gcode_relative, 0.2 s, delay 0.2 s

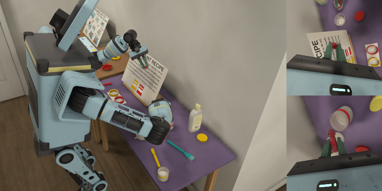R 530 -124 94, 48 39 -79, -79 -20 -58, 20. L 531 120 304, 28 -41 -87, -78 43 -46, 14. Base. Camera -166 -1076 1127, 39 69 -61, 87 -49 0

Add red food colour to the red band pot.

T1 G91 G1 X9.0 Y0.8 Z-2.0 A6.2 B6.6 C-11.0 S18.9
T2 G91 G1 X0.0 Y0.0 Z0.0 A0.0 B0.0 C0.0 S0.0
